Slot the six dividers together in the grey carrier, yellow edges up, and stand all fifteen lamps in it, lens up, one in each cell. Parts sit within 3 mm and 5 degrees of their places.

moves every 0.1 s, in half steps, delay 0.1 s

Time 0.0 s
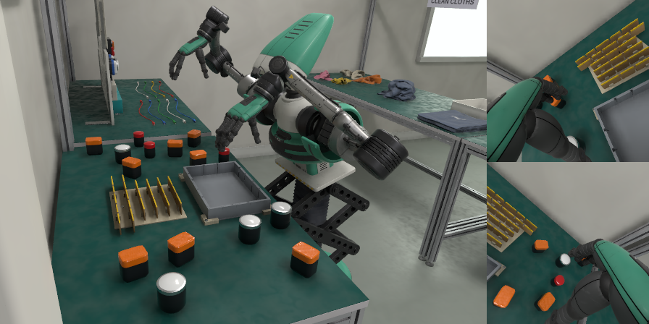C523 R457561580500600499411500455096t515488623i521606624m504606625r487607622l472604602e475557664 L502585488499600500589501546096t515512623i521394624m504394625r487393622l472396602e585576452

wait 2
Li501500500r500511501l500502501
Li502500500m501500500r500542494l502524507
Li502500500m502500500r502564467l506554496
Lr503552448l507562468
Lr502524453l504539454
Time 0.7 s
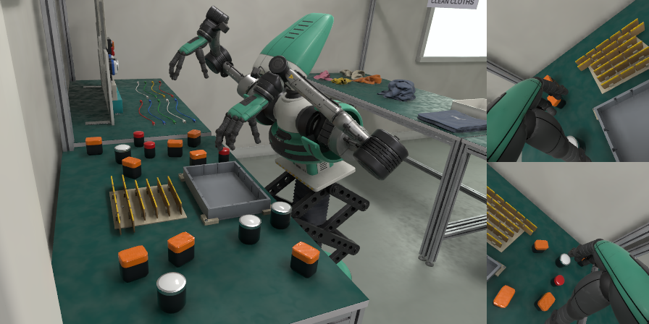C523 R457561580500600499411500455096t515488623i521606624m504606625r487607622l472604602e475557664 L502585488499600500589501546096t515512623i523395624m505394625r488436614l474422609e585576452

Li501500500l502512463
Lr500500493l500499483
Li500502501r500500497
L485506501t500494501i500509501m500506500l500500497
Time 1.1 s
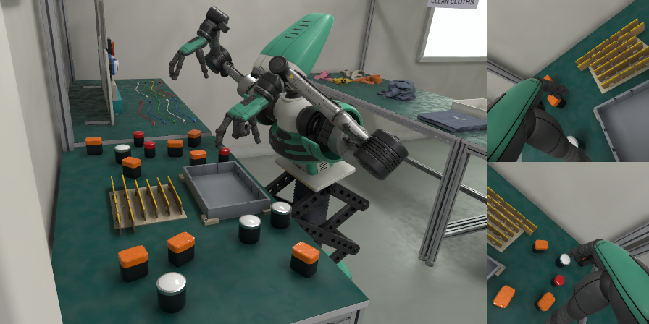C523 R457561580500600499411500455096t515488623i521606624m504606625r487607622l472604602e475557664 L502585488499600500589501546096t515512623i524395624m506394625r490460568l478461562e585576452

L460516503500502500500t500489501i500515501m500512500
R500500500 L427530505t500489501m500512500
L399542509500504500500t500487500i500510499m500512500l501500500
L385548509t500487500i500511500m500512500
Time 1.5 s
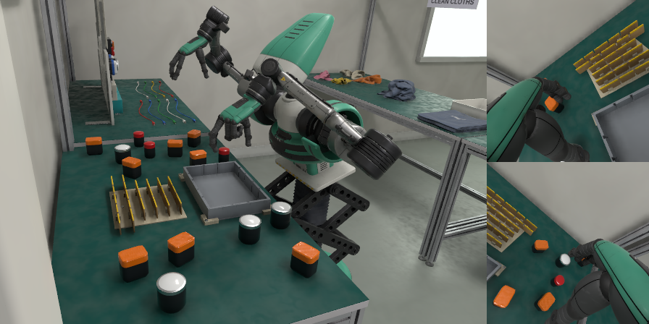C523 R457561579500600499411500455096t515488623i521606624m504606625r487607622l472604602e475557664 L494588488500600500589500545081t515503624i524409626m506404625r490460566l478461559e579576452

L381550508500504502500t500487500i500512500m500512500e408502513
L381550508500504502500t500487500i500513500m500512500e411502518
L381550508500504502500t500489500i500512500m500512500e412506522
L381550508500504502500t500490500i500512500m500512500e411510528
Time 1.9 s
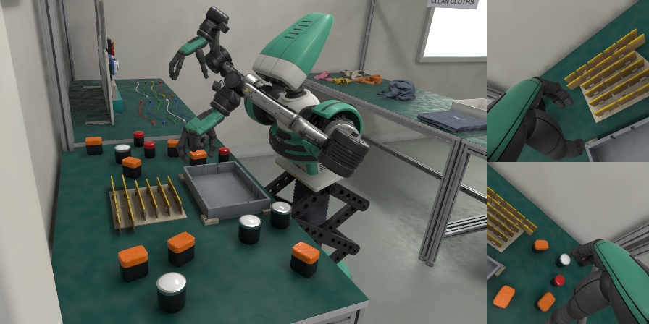C523 R457561579500600499411500455096t515488623i521606624m504606625r487607622l472604602e475557664 L471598489500600500591500542052t515487624i524422625m506419625r490460566l479461560e561576454

L379550508t500491500i500512500m500512500e411512534
L379550508500504502500t500491500i500505500m500512500e412514540
L380550510t500490500i500506500m500505500e414516547
L381550508497504503500t500491500m500505500e417516554
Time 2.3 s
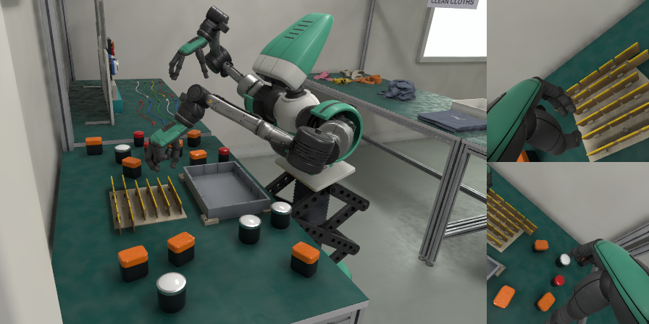C523 R457561579500600499411500455096t515488623i521606624m504606625r487607622l472604602e475557664 L444609491501600500592499540024t515474624i524436625m506435626r490460566l479461560e538579463

L381550508497504503500t500498499m500502499
L406556506t500495498i499505498m500506498r500499498l500500498
L441562504t500499500i500501500m500501500r500499500l500499500
L475548500t500495500i500502500m500501500r500500499l500500499
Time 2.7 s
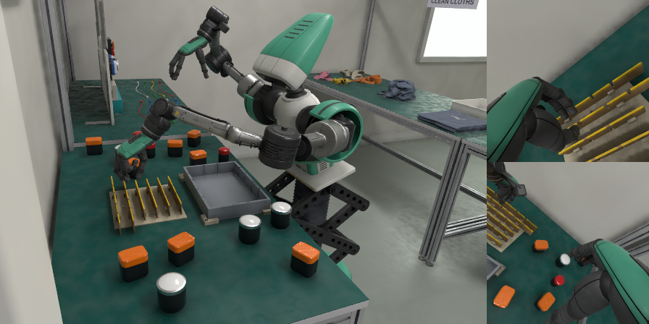C523 R457561580500600499411500455096t515488623i521606624m504606625r487607622l472604602e475557664 L423620493501600500593499538012t515468623i523441625m506440624r490460565l479461559e525584474

Lt501493498i500503499m500502499r500500498l500500498
L500502500t500500501i500499500m501500500r500500501l500500501
L500498500
Lr500500502
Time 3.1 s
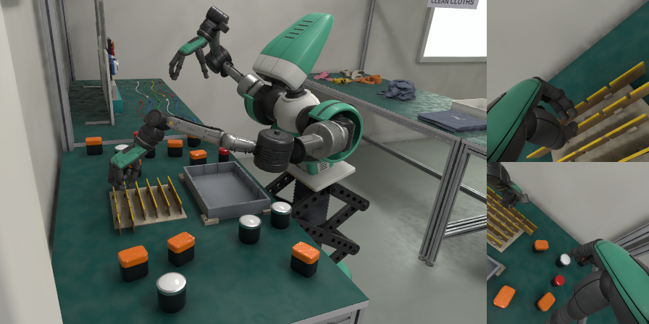C523 R457561579500600499411500454096t515488623i521606624m504606625r487607622l472604602e475557664 L421625493500600499593500538006t516463623i523443624m506441624r490460564l478461558e524585474

L500504500m500499501
L502520500
L502536500
L500540500
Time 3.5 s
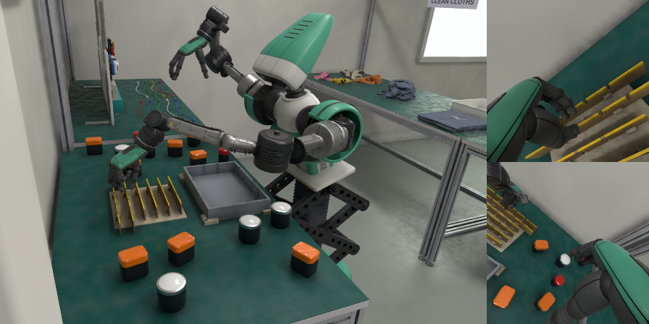C523 R457561579500600499411500455096t515488623i521606624m504606625r487607622l472604602e475557664 L421626493500600499593500538012t515467625i524440625m507439625r490460566l478461560e524586474

L500532500t500495500i500503501m500504500
L500522500t500493500i500504501m500505500
L502514500i500505500m500506500
Lt500494499i500508499m500506499
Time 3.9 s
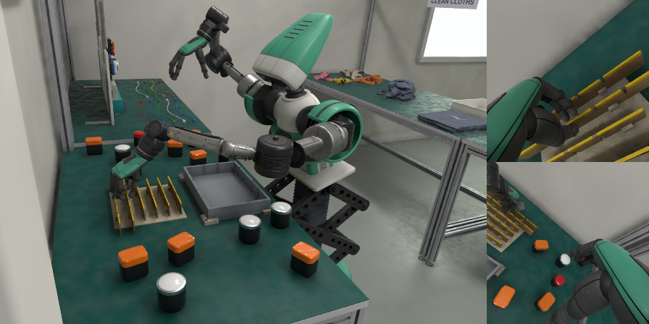C523 R457561579500600499411500455096t515488623i521606624m504606625r487607622l472604602e475557664 L421634493500600499593500538004t515462625i524442626m507443626r490460566l478461560e525590474

Lm500506499
Lt500495498i500502499m500501499
Lt501489496i499502498m499502498r500500498l501500498
Lt501485495i498504498m499503498r500500497
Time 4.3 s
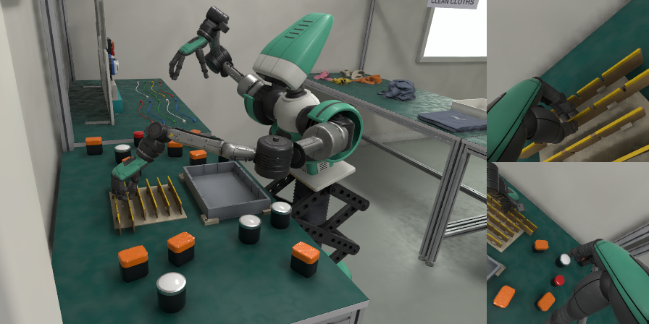C523 R457561579500600499411500455096t515488623i521606624m504606625r487607622l472604602e475557664 L421634493500600499593500538000t515461625i524447626m507446626r490460566l478461560e525590474

L500496500t501487496i498506498m499505498l501500497
L500488500r500500497
L500476500t501489496m500506497r500500497l501500498e500484500
L500462500l500500498e500476500
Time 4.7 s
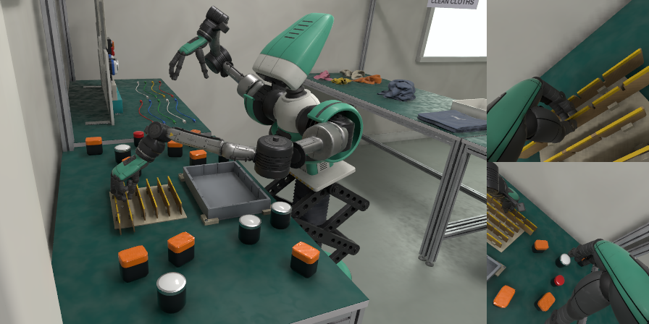C523 R457561579500600499411500455096t515488623i521606624m504606625r487607622l472604602e475557664 L421633493500600499593500538000t515459624i524445626m506445625r490460563l479460557e525589474

L500450500r500500497l500500498
L500442500
L503438503r500499497l500499498
L513440505
